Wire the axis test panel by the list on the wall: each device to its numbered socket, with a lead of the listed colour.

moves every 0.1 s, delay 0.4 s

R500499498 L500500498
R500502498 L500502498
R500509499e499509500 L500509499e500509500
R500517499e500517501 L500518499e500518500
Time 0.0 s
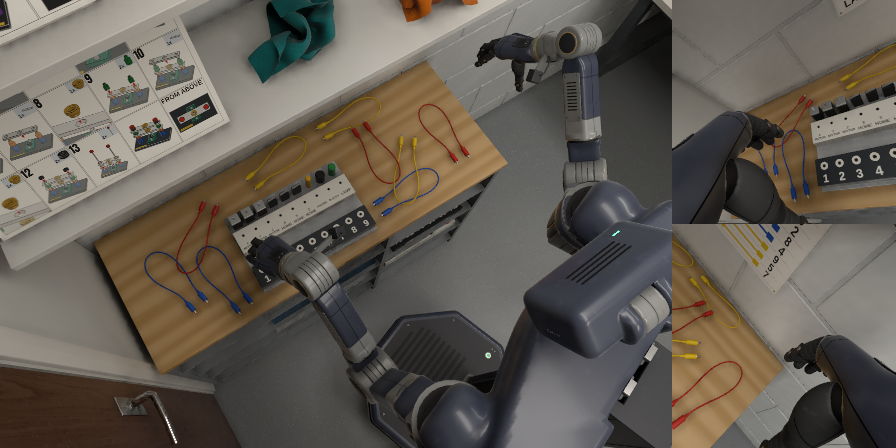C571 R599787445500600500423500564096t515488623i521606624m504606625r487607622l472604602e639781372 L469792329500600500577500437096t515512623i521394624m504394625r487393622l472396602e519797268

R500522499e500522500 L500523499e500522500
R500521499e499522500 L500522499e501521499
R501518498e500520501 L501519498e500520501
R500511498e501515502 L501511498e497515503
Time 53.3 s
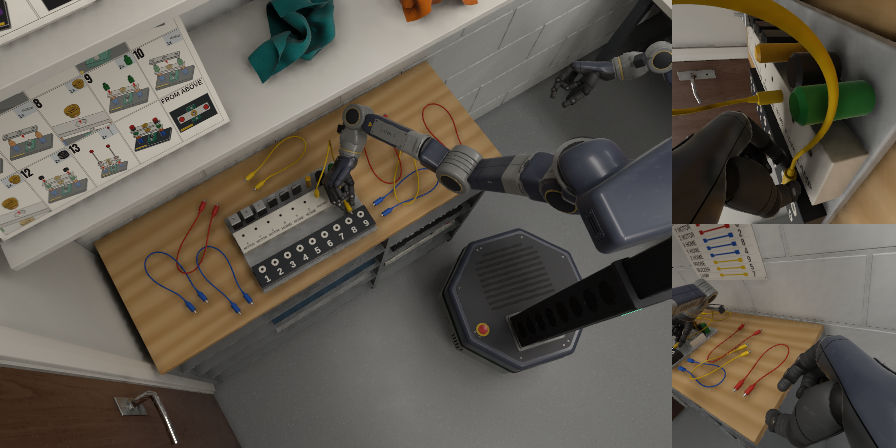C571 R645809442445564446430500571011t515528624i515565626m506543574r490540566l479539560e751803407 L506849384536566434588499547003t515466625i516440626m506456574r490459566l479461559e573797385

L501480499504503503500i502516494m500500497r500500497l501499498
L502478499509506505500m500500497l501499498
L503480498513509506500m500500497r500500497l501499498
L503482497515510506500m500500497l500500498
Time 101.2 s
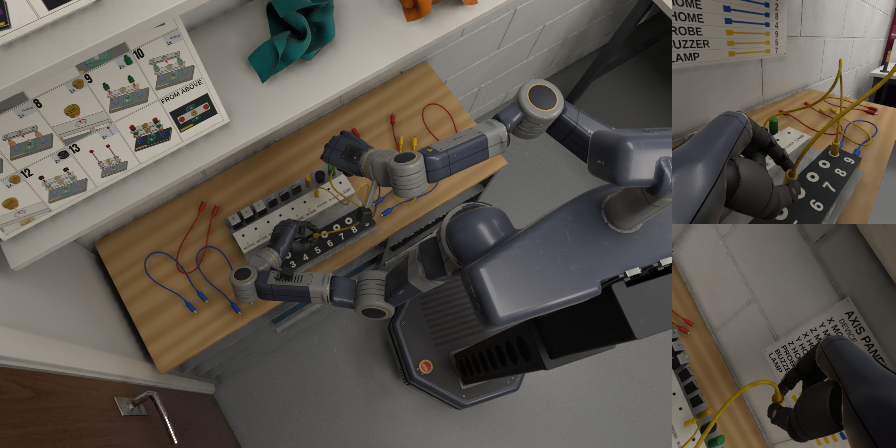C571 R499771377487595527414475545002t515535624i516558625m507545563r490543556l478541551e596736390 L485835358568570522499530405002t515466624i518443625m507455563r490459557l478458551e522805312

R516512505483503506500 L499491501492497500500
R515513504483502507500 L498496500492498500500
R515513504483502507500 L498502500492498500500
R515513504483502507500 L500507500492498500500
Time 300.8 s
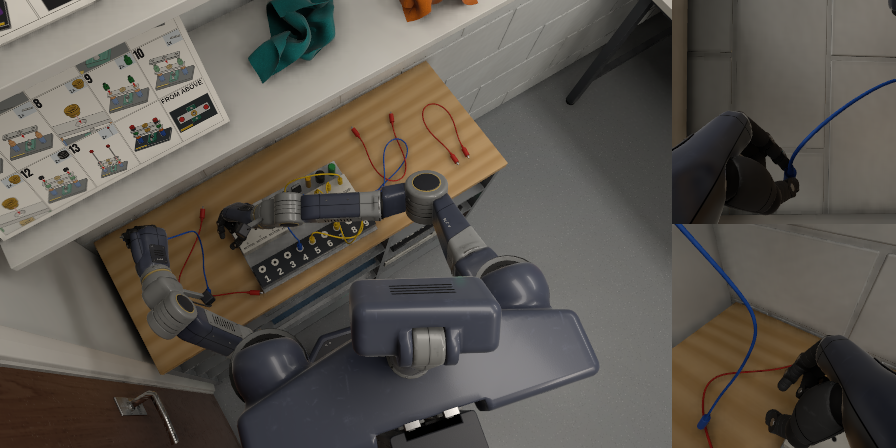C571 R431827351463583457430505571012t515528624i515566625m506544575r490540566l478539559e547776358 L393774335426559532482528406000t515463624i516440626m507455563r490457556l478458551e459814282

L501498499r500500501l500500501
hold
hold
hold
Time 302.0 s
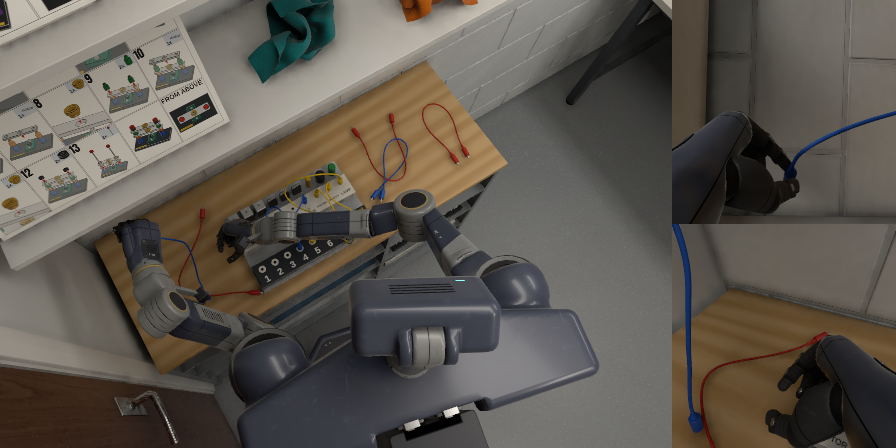C571 R428843348458578455434507574012t515528624i515566625m506544575r490540566l478539559e544784352 L393765335427559533481529406001t515463625i515439626m507455563r490457557l478458552e451810289

R489515465487501501500
R488512470489501502500
R488508476492501502500
R488505482495501501500e483498488 L502498500
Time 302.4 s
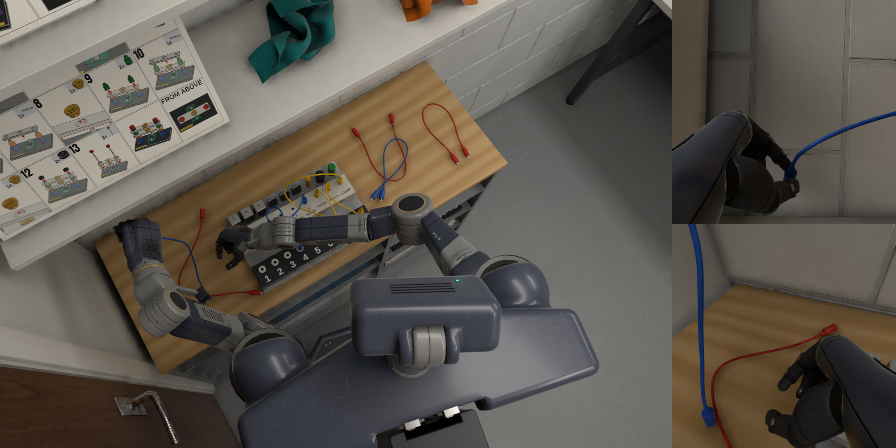C571 R426846342457575450434512574012t515528624i515566625m506544575r490540566l478539559e542786349 L393765336427559533481529406001t515464625i515439626m507455563r490457557l478458552e451810289

R489503486
R491501490
R494501492
R497500496
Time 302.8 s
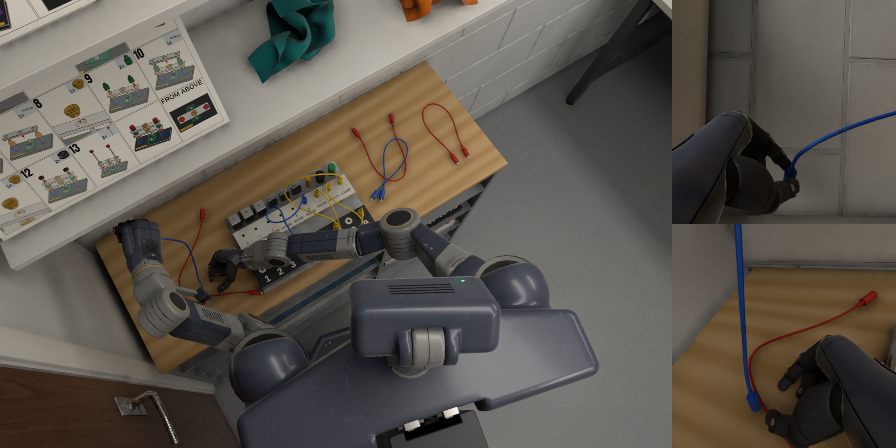C571 R420851329455566439435522572012t515528624i515566625m506544575r490540566l478539559e536789342 L393765335427559533481529406001t515464625i515439626m507455563r490457557l478458552e451810289

R500499498
hold
hold
Rt500504500i500497500
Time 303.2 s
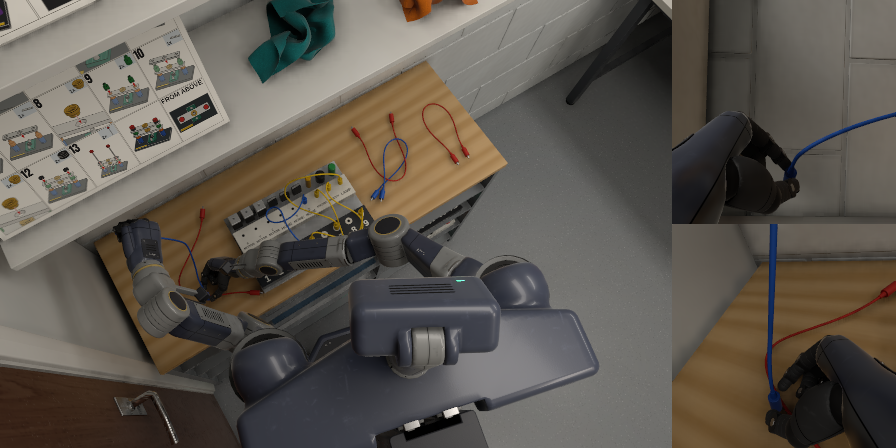C571 R416853324455564438435524572012t515528624i515566625m506544575r490540566l478539559e530788338 L393765335427559533481529406001t515464625i515439626m507455563r490457557l478458552e451810289

Ri500496500
Rt500504500i500496500
Rt500504500i500496500
Rt500504500i500496500
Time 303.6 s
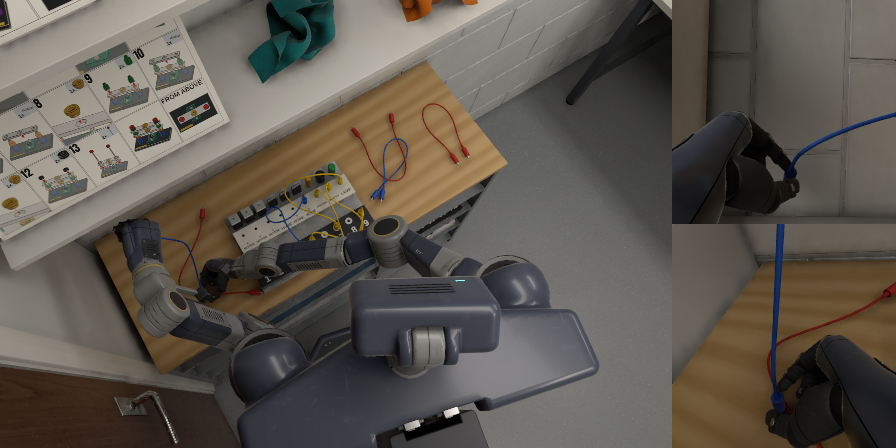C571 R415853324455564438435523572012t515528624i515566625m506544575r490540566l478539559e530788338 L393765336427559533481529406001t515464625i515439626m507455563r490457557l478458552e451810289

Rt500504500i501496500
Rt500500499i500499500
Rt500506498i501493498m500500499r500500499
Rt501512496i502487495m500500497r500500497l501500497
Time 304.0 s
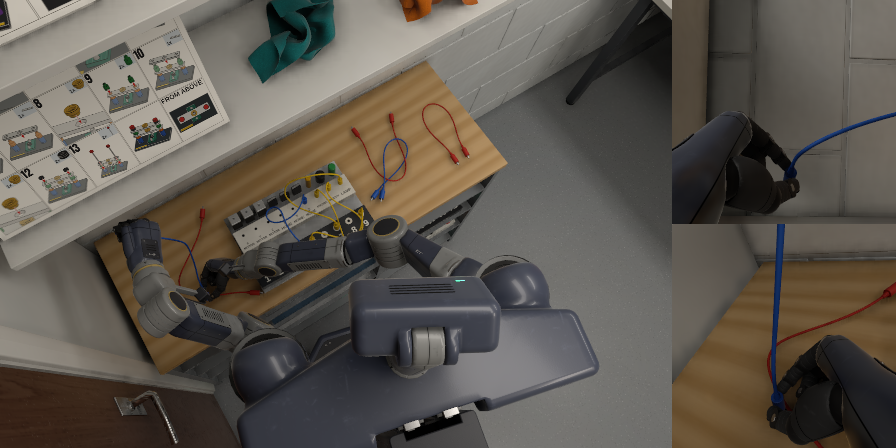C571 R415853324455565438435523572005t515532624i515561625m506544575r490540566l478539559e530788338 L393765336427559533481529406001t515464625i515439626m507455563r490457557l478458552e451810289

Rt502517495i503484494
Rm500500497r500500497
Rm500500497r500500497l501501498
Ri502485494m500500497l501501498
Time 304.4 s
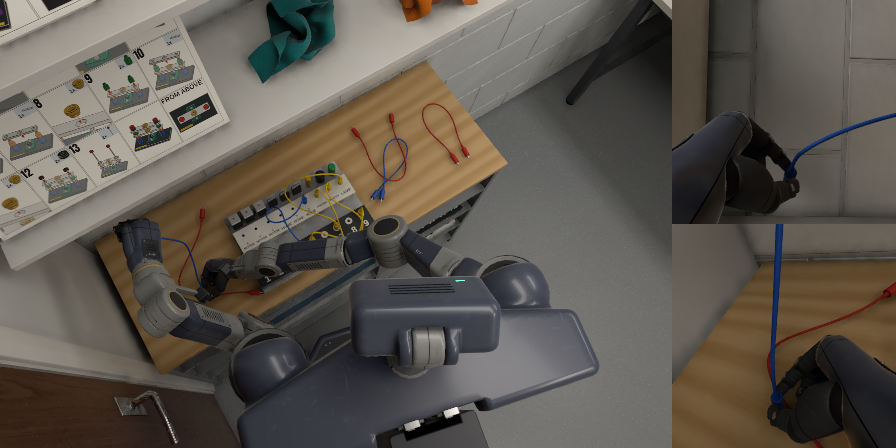C571 R415853324455565438435523572003t515534624i516560626m506544574r490540566l478539559e530788338 L393765336427559533481529406001t515464625i515439626m507455563r490457557l478458552e451810289

Rm500500497r500500497l500501498
Rt502516494m500500497r500500497l500500498
R502498500 L504501500
R505492504m500500497r500501497l500501498 L517508508499500497500
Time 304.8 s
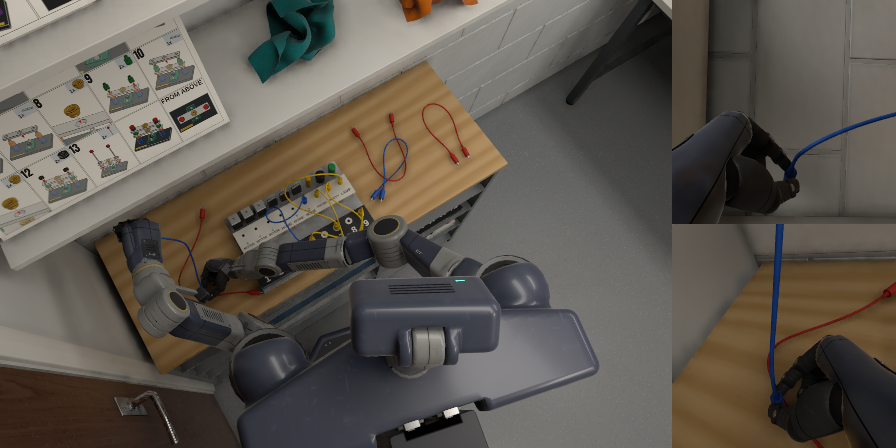C571 R415853324455565438435523572001t515535624i517558625m506544571r490540562l479539556e530788338 L393765336427559533481529406001t515464625i515439626m507455563r490457557l478458552e451810289

R509484510 L531516517498498492500
R514476516m500500497l500501498 L539520522497496488500
R517470520501499501500 L541520524497495484500t502491497i502510497e518503504
R519466522502499501500m500501498r500501499l500501499e524491525 L539520522497495482500t502489496i502511496r500500499
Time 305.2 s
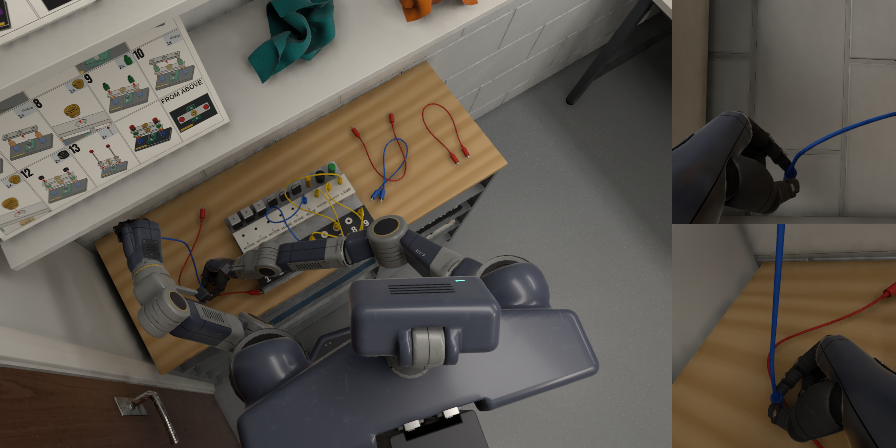C571 R415853324455565438435523572001t515535624i516558625m506544567r490540559l479540553e530788338 L393765336427559533481529406001t515464625i515439626m507455563r490457557l478458552e451810289

R521465522502498501500 L535520520497495482500t502487495i502513495l500500499
R526468522502498501500 L532519518497495481500t502485495i502515495
R531470520502498501500r499502499 L530517518498495481500t502484494i503516494
R535473519502499502500e538496516 L529517518498495481500t502482494i503517494
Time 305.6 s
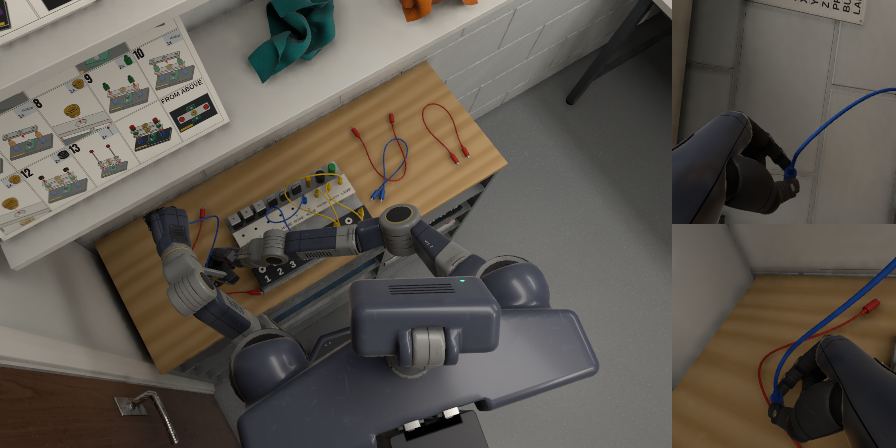C571 R420844330454565439435522572001t515535624i516558625m506544564r490541557l478541551e538787346 L408774344437572527491528404001t515463625i515439626m507455563r490457557l478458552e459812288

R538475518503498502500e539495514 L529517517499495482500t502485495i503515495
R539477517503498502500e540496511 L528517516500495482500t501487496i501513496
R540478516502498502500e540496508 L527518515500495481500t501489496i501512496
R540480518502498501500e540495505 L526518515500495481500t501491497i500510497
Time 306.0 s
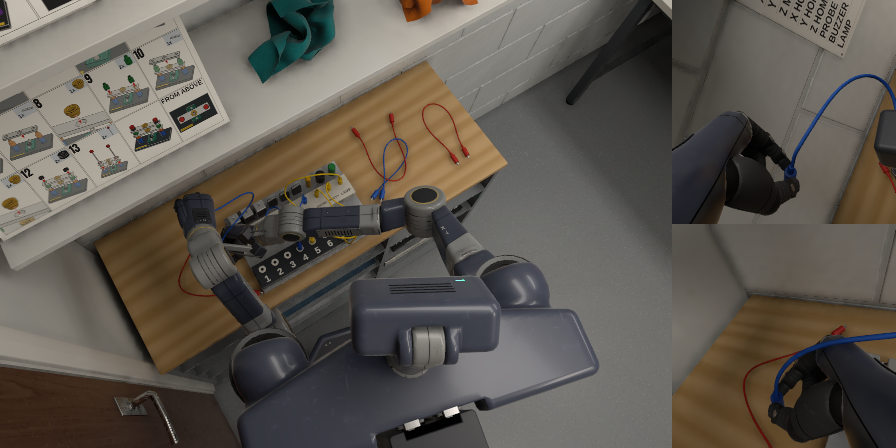C571 R431830340455566440433519572001t515535624i516558625m506545563r490542556l478542551e551784355 L423783353458588520506525403001t515463624i516440626m507455563r490457556l478458551e463812291

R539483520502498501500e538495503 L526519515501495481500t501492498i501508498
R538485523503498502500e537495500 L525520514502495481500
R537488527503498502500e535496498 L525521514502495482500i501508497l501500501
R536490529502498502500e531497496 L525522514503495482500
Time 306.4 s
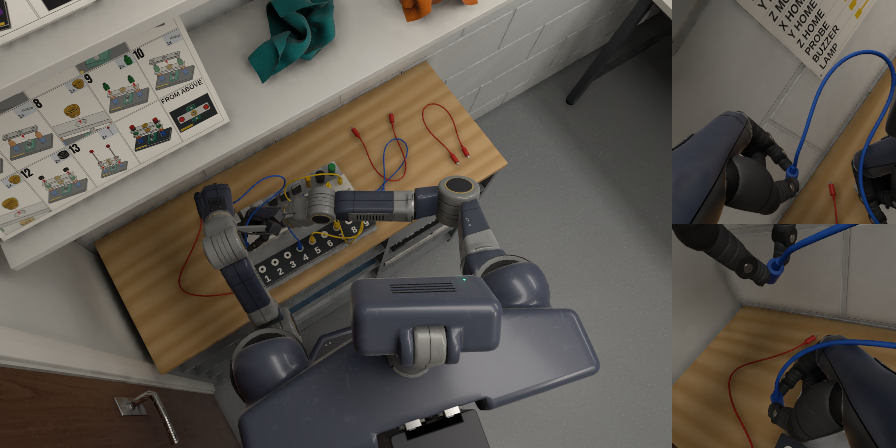C571 R448820349453567442432514572001t515535624i516558625m506545563r490543556l478542551e569782360 L436792360482597516520520404000t515463624i515440626m507455563r490457556l478458551e467812292

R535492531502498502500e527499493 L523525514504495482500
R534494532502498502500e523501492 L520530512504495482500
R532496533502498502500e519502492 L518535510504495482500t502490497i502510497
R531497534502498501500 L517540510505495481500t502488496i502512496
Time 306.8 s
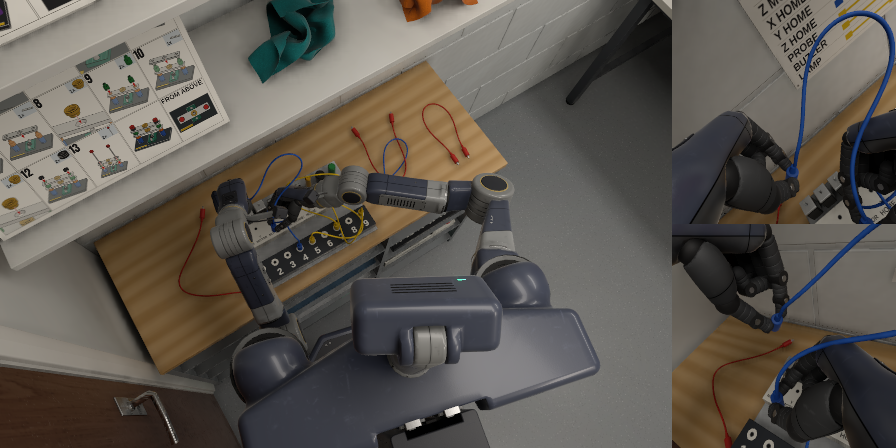C571 R464813359453568445430509571001t515535624i516558625m506545563r490543556l478542551e585780360 L448801367509598517532514406001t515463625i515440626m507455563r490457556l478458551e470813288

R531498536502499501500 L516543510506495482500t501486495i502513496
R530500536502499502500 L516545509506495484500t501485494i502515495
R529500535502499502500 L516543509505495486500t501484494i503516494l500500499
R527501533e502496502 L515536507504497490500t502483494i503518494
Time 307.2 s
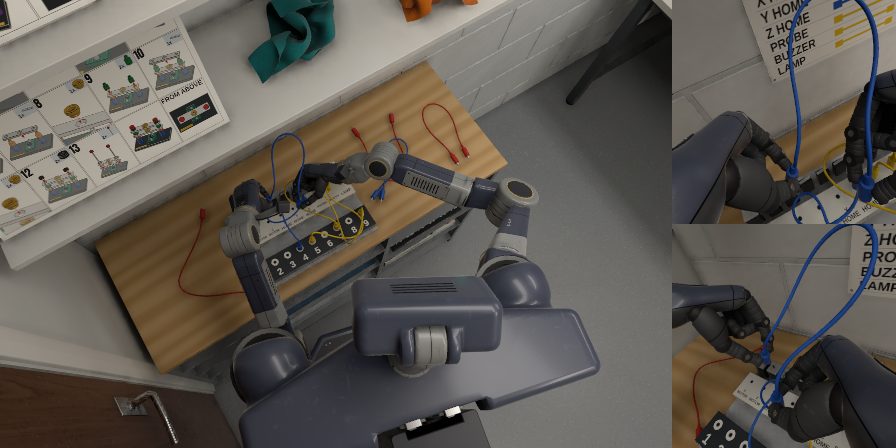C571 R479811374452569445428505569001t515535624i516558625m506545563r490543556l478542551e596781356 L458814373534591524542508410001t515463625i516440625m507455563r490457556l478458551e472816278

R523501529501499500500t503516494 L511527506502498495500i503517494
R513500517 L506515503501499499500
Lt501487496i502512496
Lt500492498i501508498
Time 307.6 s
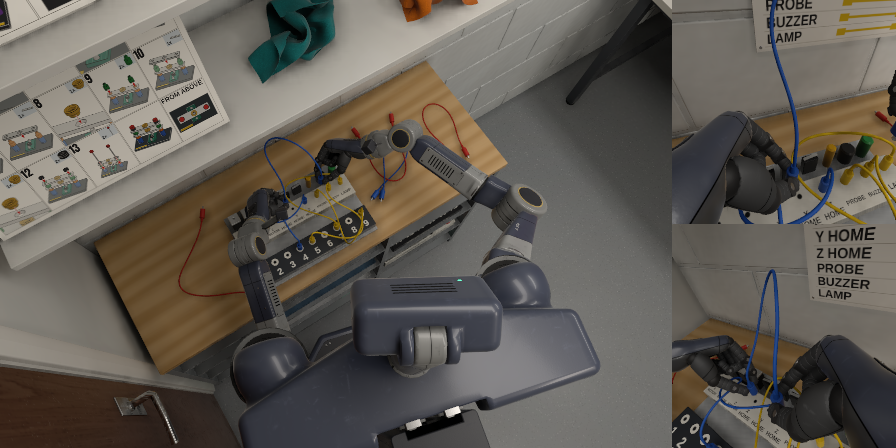C571 R492811390451569447427501568001t515535624i516558625m506545563r490543556l478542551e600782354 L466832378553578533550503413000t515462624i516440625m507455563r490457556l478458551e473817266

hold
R500499499 Li501509497l500500501
Lt501491497
hold
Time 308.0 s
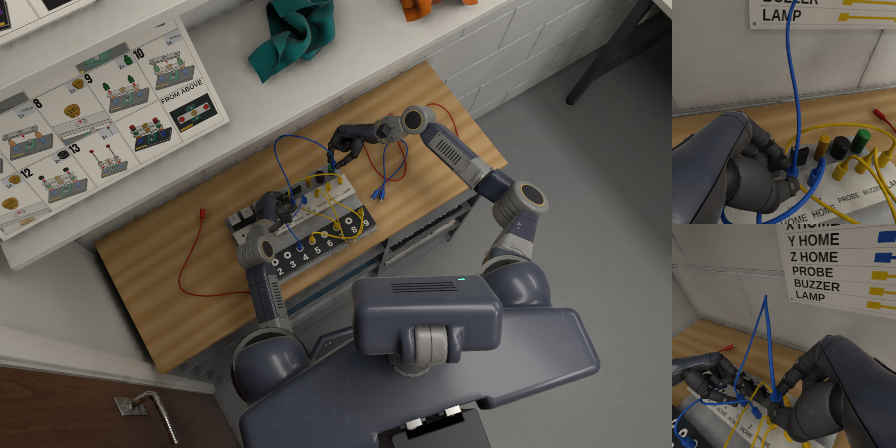C571 R499811398451569446426500567001t516535624i516558625m506545563r490543556l478542551e600781355 L469840380556575536551502414000t515463624i516440626m507455563r490457556l478458551e473817264

R499500499 L499499499
hold
hold
hold
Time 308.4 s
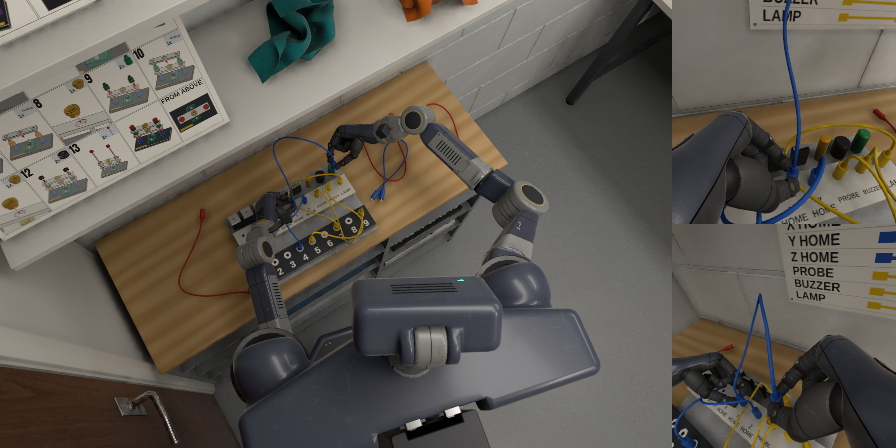C571 R499811398452569447426500567001t516535624i516558625m507545563r490543556l478542551e600780355 L469840380556575536551503414000t515463625i516440626m507455563r490457556l478458551e473817264

R496486500504503500500
R493472501507505499500
R493470501511507499500
R493474500514509499500e513483503
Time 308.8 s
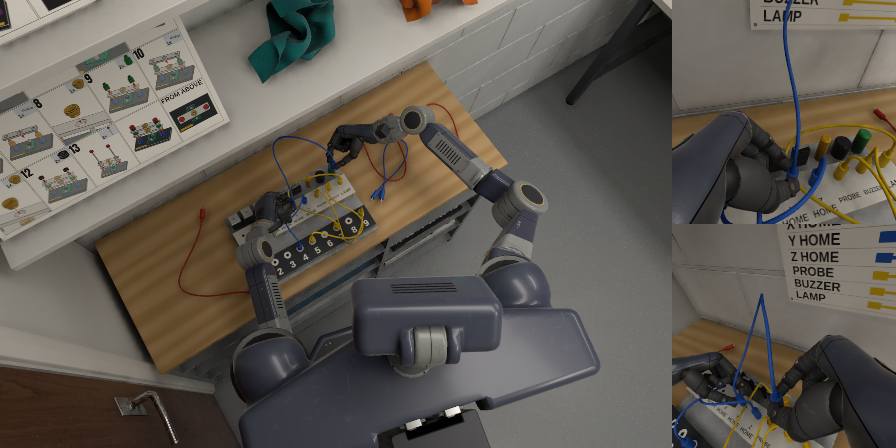C571 R498811398452569447426500567001t516535624i516558625m507545563r490543556l478542551e600780355 L469840380556575536551503414000t515463625i516440626m507455563r490457556l478458551e473817264

R494477498514510498500 L500500499
R495479498514511498500t501515495
R494480498515510498500
R494481497515510498500
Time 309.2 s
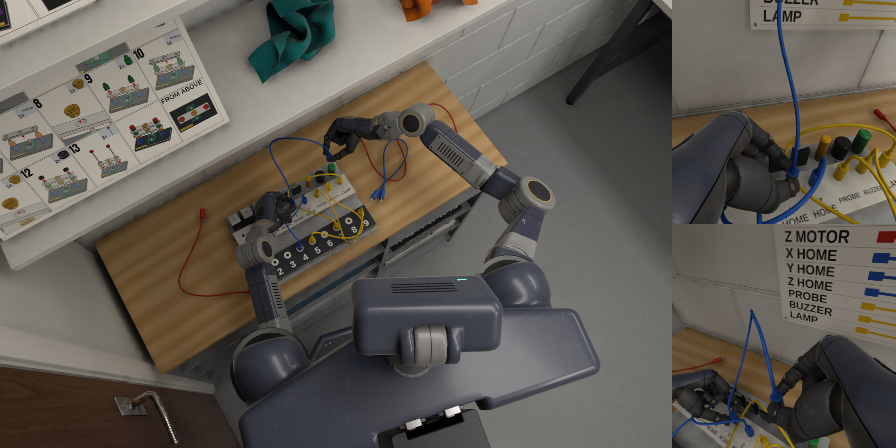C571 R496802399449576460432492573001t516535624i516558625m507545563r490543556l478542551e602777356 L469840380556575536551503414000t515463625i516440626m507455563r490457556l478458551e473817264

R494482497514510497500
R494482498514510497500
R494482498514510497500
R493482498514510497500e485505506 L499499499
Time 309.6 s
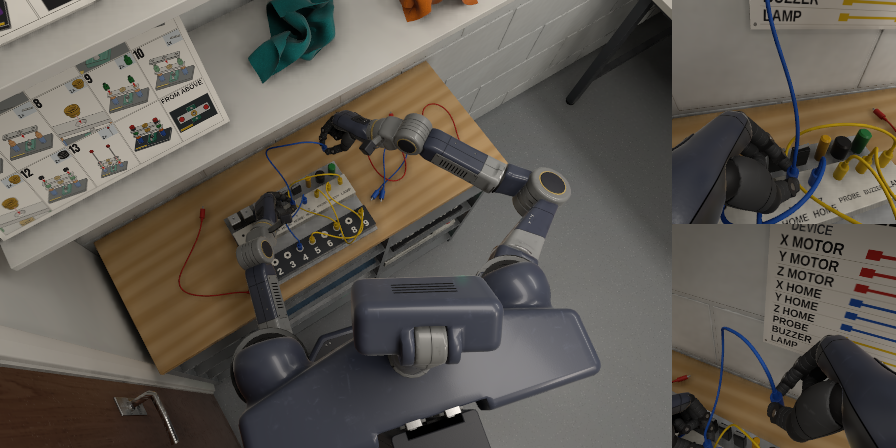C571 R493793400447584486443477579002t516535624i516558625m507545563r490543556l478542551e607769357 L469840380556575536551503414000t515463625i516440626m507455563r490457556l478458551e473817264

R493482498515511496500e482502508 L497499497499500501500
R493482498515511495500 L493499496499500502500
R493482497514510495500 L491499495
R492482496514510495500 L492500494
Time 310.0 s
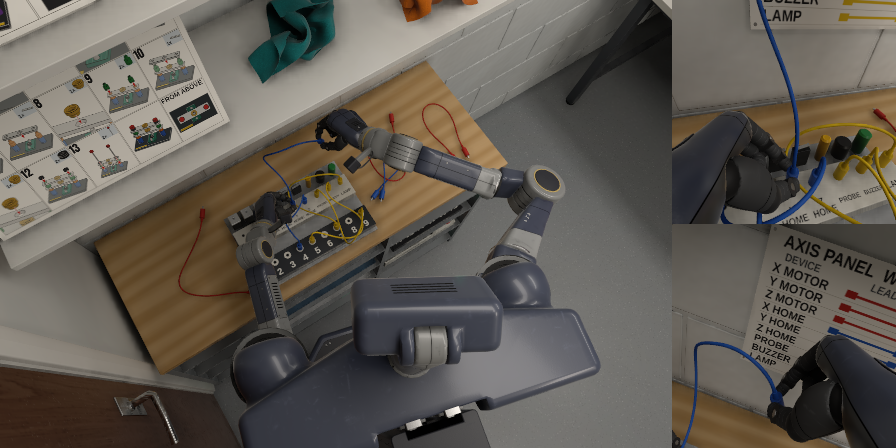C571 R491785400451586511454463581002t516535624i516558625m507545563r490543556l478542551e605769359 L469840380556575536551503414000t515463625i516440626m507455563r490457556l478458551e473817264

R489481494514510495500 L495502495
R487481491514510495500 L499504498
R486482490512509496500 L503504501
R487483491510507496500 L506501503
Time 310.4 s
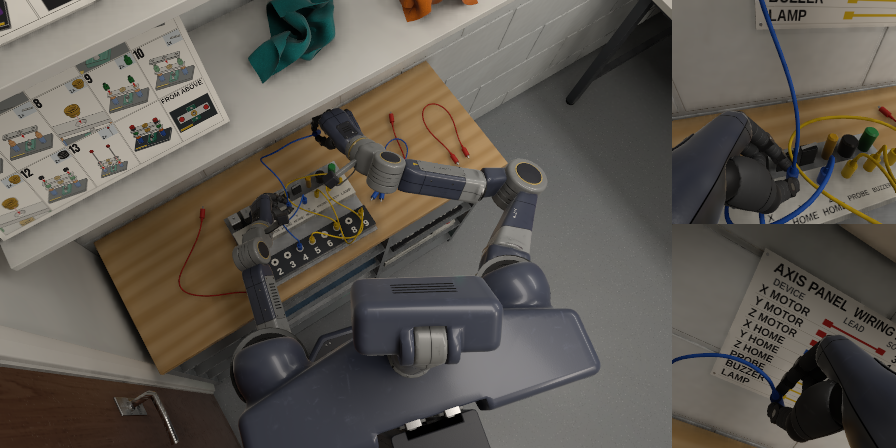C571 R488778401460584536463449578002t516535624i516558625m506545563r490543556l478542551e596769363 L466840379554576535551503414000t515463625i516440626m507455563r490457556l478458551e473817264

R489485492506504498500e476487506 L508499503
R493488494 L507499503
R497493496 L504500502
hold
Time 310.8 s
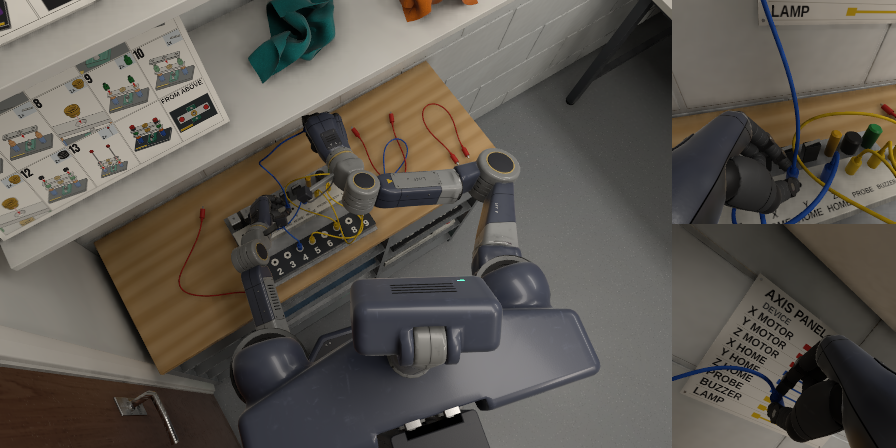C571 R483769398472578557470437572002t516535624i516558625m507545563r490543556l478542551e582766367 L466842379554576535551503414000t515463625i516440626m507455563r490457556l478458551e473817264

L501499499
hold
hold
hold
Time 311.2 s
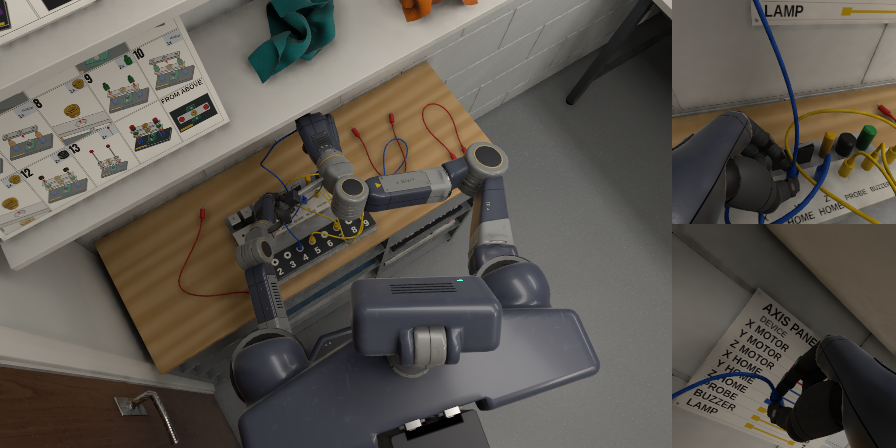C571 R480765396474576560471435570002t516535624i516558625m507545563r490543556l478542551e575762369 L468842380554576535551503414000t515463625i516440626m507455563r490457556l478458551e473817264

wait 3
L501501499499500501500
L501503499498500502500
L501504500
L501503500
L501502499
Lt501489497i502511497
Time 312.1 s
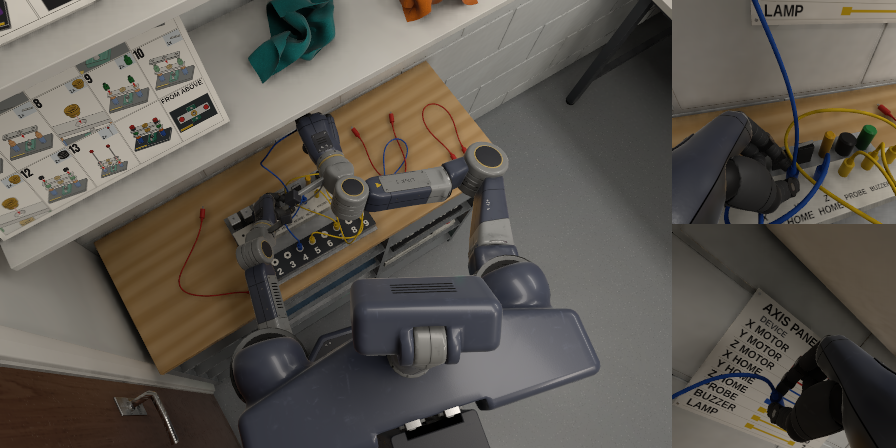C571 R480765396474576560471435570002t516535624i516558625m507545563r490543556l478542551e575762369 L468842380554577534551502414000t515463625i516440626m507455563r490457556l478458551e473817264

Lt501487496i502513496
Lt501486495i503514495
Lt501484494i503516494
Lt501482494i503518494l501500500
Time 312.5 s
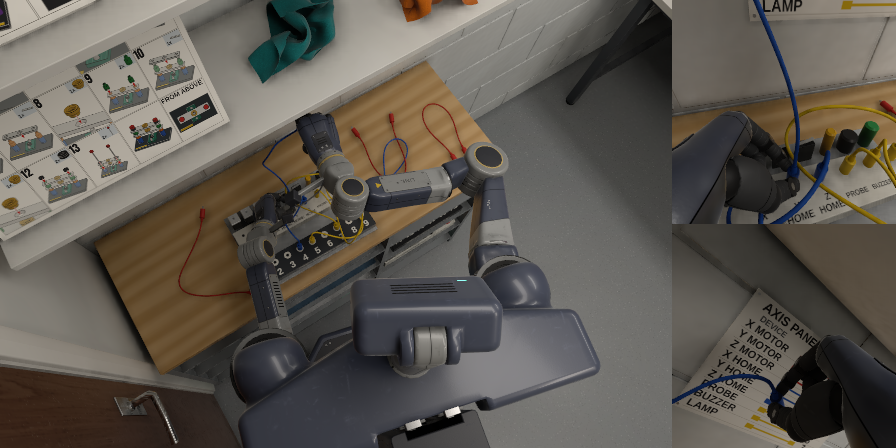C571 R480765396474576560471435570002t516535624i516558625m507545563r490543556l478542551e575762369 L468843380553578534551502414000t516463625i516440625m507455563r490457556l478458551e473817265

Lt501482493i502518493
hold
hold
hold
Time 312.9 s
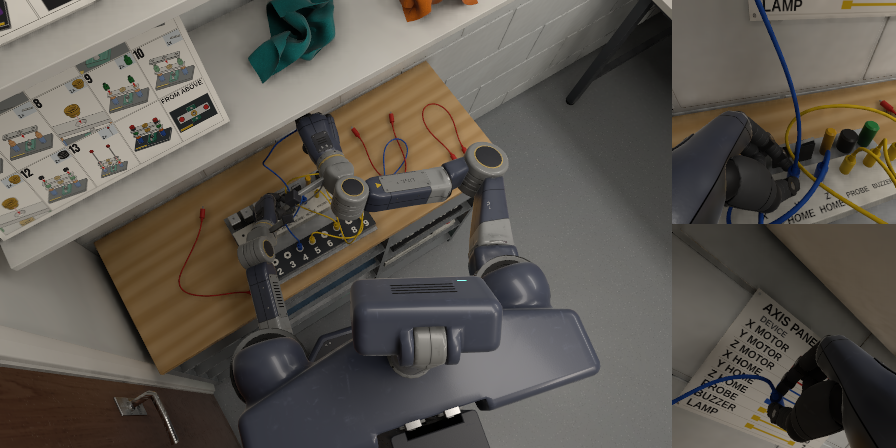C571 R480765396474576560471435570002t516535624i516558625m507545563r490543556l478542551e575762369 L468843380553578534551502414000t516462624i517441626m507455563r490457556l478458551e473817265

Li502512495
Lt499506502i499498502m500501511r500503510l501503508
Rt500516494 Li500499502
Li500501501
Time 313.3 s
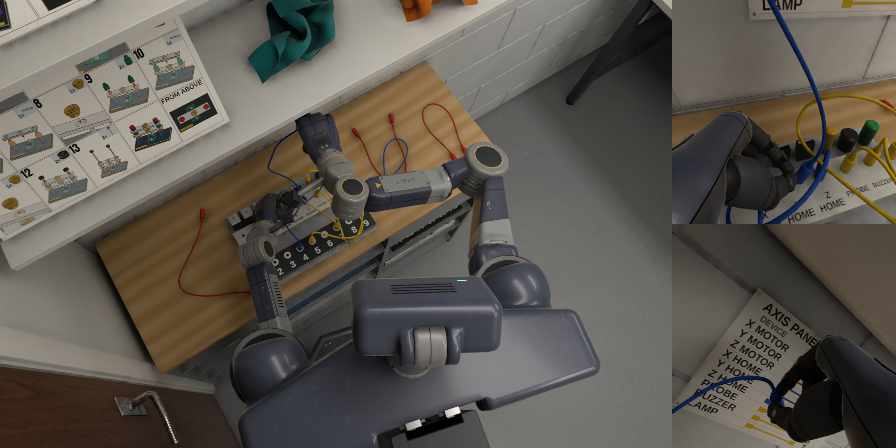C571 R480766396474576560471435570002t516535624i516558625m507545563r490543556l478542551e575762369 L468843380553578533551502414000t516456623i517447624m507455563r490457556l478458551e473817265

Li500504500
Li501505499
Lt501502500i500499500
Lt500510500i498485500
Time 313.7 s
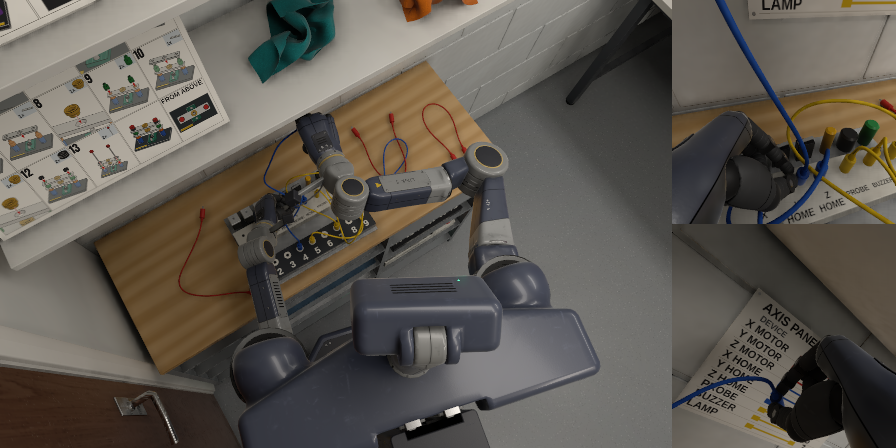C571 R480765396474576560471435570002t516535624i516558625m507545563r490543556l478542551e575762369 L468843380553578533551502414000t515460624i516445625m507457571r490460564l479461557e473817265

Li498486500
Lt500507500
hold
hold
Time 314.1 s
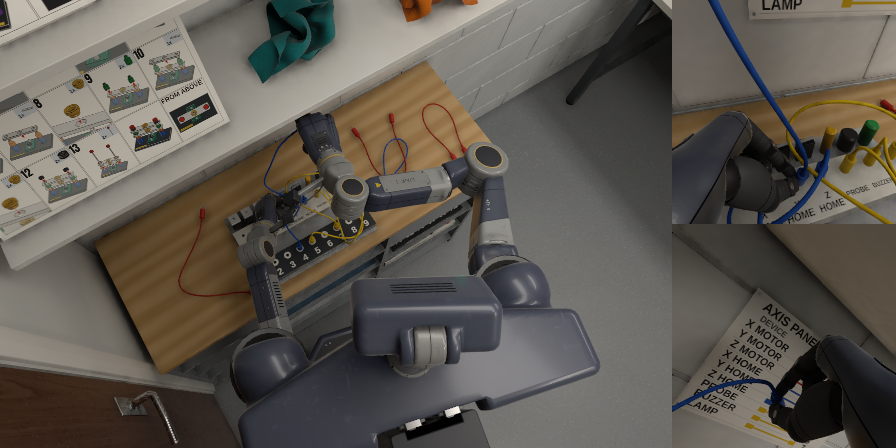C571 R480765396474576560471435570002t514535624i516558625m507545563r490543556l478542551e575762369 L468843380553578533551502414000t515463625i517449625m507456574r490460566l479461559e473817265

hold
hold
Rt503516494
hold
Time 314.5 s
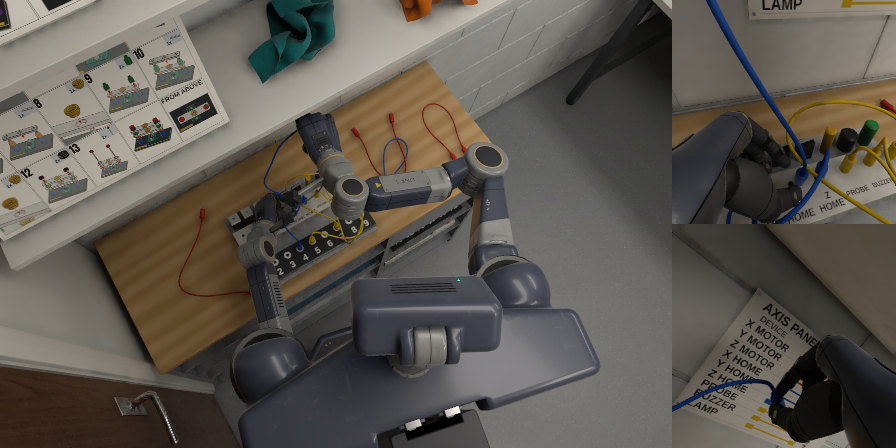C571 R480765396474576560471435570002t514535624i516558625m507545563r490543556l478542551e575762369 L468843380553578533551502414011t515471625i515435625m507456574r490460566l479461559e473817265

hold
hold
hold
hold
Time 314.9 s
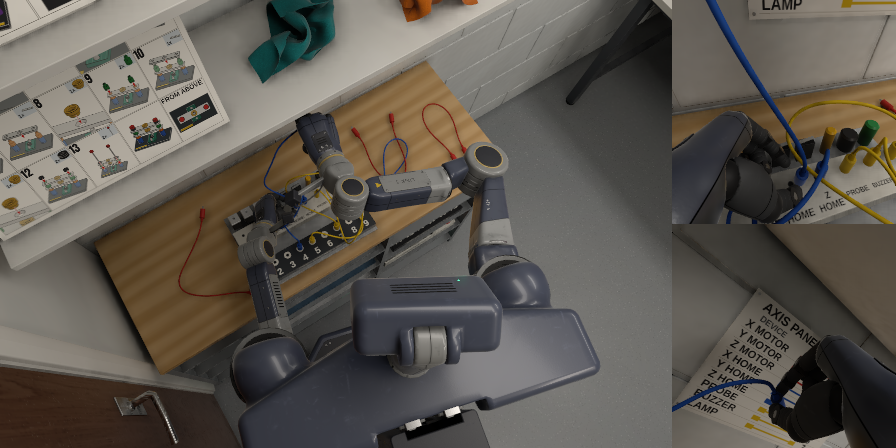C571 R480765396474576560471435570002t515535624i516558625m507545563r490543556l478542551e575762369 L468843380553578533551502414011t515472625i515435625m507456574r490460566l479461559e473817265

hold
L504499499505500500500
L507498499510501501500
L509498499513501501500
L508498499512500501500
L504500499507499501500
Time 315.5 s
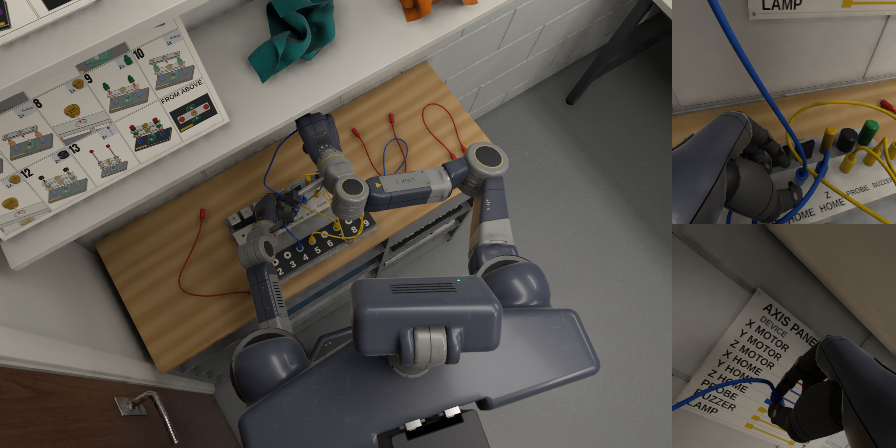C571 R480765396474576560471435570002t515535624i516558625m507545563r490543556l478542551e575762369 L468843380553578533551502414011t515472625i515435625m507456574r490460566l479461559e473817265

L502500499503500500500
hold
L500499499500500500500
L500499499
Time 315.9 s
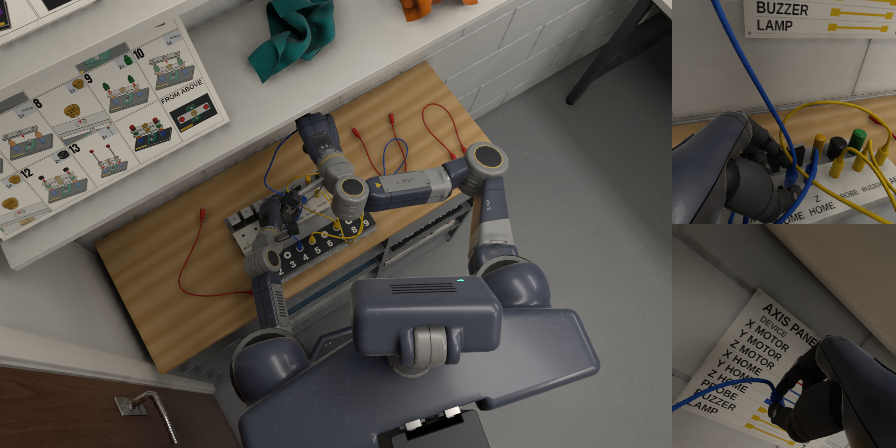C571 R480765396474576560471435570002t515535624i516558625m507545563r490543556l478542551e575762369 L471842380552572545550517415011t515472625i515435625m507456574r490460566l479461559e473816258

hold
hold
hold
hold
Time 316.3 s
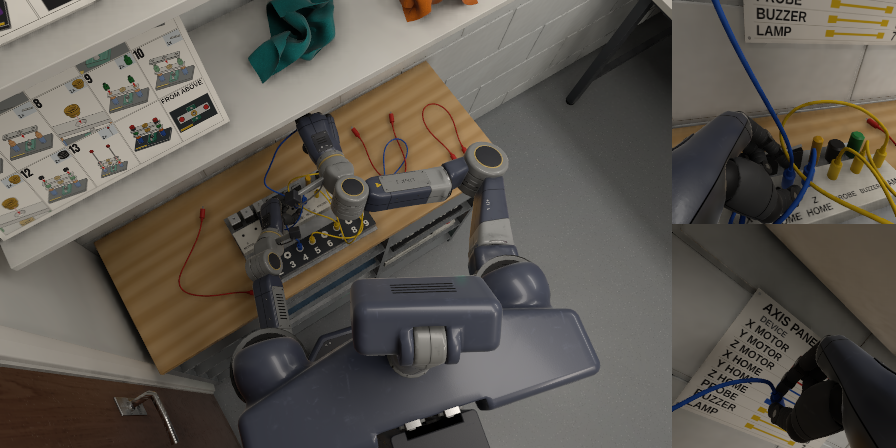C571 R480766397474576560471435570002t515535624i516558625m507545563r490543556l478542551e575762369 L472843381552571547550519416011t515472625i515435625m507456574r490460566l479461559e473816257

Lt500494500i500504500
hold
Lt500494500i500505500
Lt500495500i501505500
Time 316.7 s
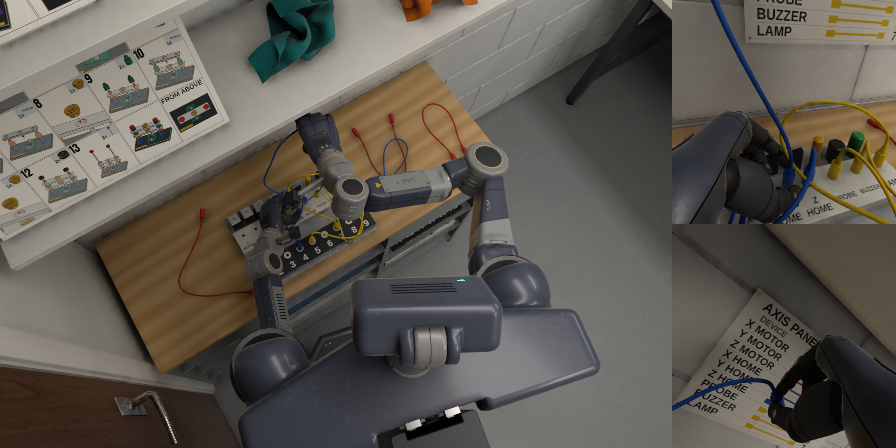C571 R480765396474576560471435570002t515535624i516558625m507545563r490543556l478542551e575762369 L472842380552571547550519416011t515472625i515435625m507456574r490460566l479461559e473816257

Lt500495500i501505500
Lt501495499i501505499
Lt501487496i502512496m500500498r500499498l500499498
Lt502481493i503519493m500500497r500500497l500500497
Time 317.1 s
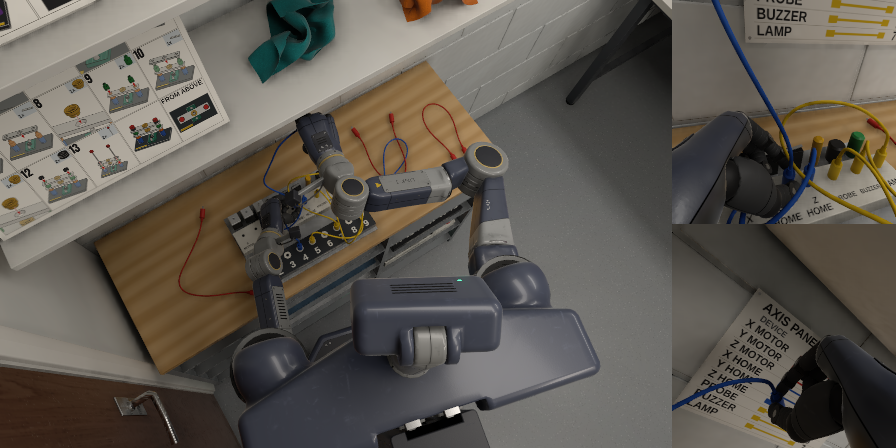C571 R480765396474576560471435570002t515535624i516558625m507545563r490543556l478542551e575762369 L472842380552571547550519416004t515466625i515438625m507456574r490460566l479461559e473816257

Lt502480493i503520493m500500497
Lm500500497r500500497l501500497
Lm500500497r500500497
Lm500500497l501499498
